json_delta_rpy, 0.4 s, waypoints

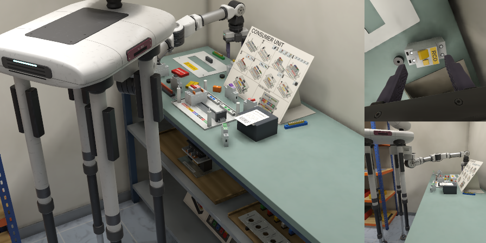R 931 -116 108, 1 -1 -100, 68 -73 1, 61. Base. Camera -1208 -1036 1077, 75 43 -50, 48 -87 -3

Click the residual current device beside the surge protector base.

{"arm": {"position": {"x": 0.5, "y": -1.0, "z": -36.6}, "rotation": {"roll": 0.1, "pitch": -0.2, "yaw": -0.5}}, "base": {"forward": -0.1, "left": -0.1, "turn_left": 0.0}}
